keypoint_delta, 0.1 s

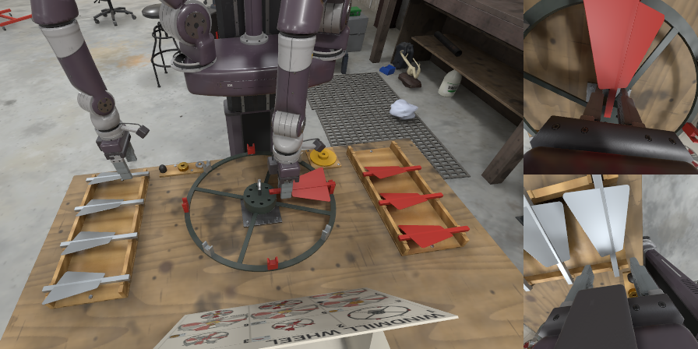R -413 589 623, 0 100 0, -14 0 99, 68. L 53 594 528, 0 100 -1, 15 -1 -99, 28. Base. Camera 672, -1 71 70, 100 2 0

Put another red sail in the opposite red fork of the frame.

R500500500 L500499500500501500500500500 B500500500
